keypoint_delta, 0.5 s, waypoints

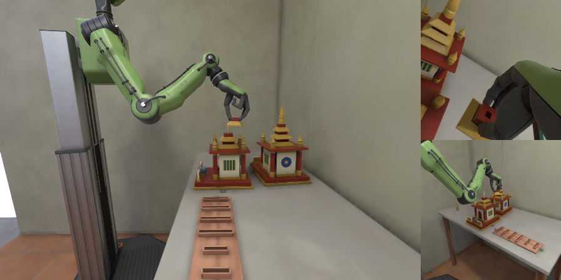R 96 55 720, -6 99 -12, 97 3 -24, 23, tips 15 25 124, 24 63 125, 6 62 126, -10 43 55. Base. Camera 354, -1 19 98, 100 3 0

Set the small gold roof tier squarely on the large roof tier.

R478468594527504511501501533t500518495i499493498m500489495r500499500 B500500500
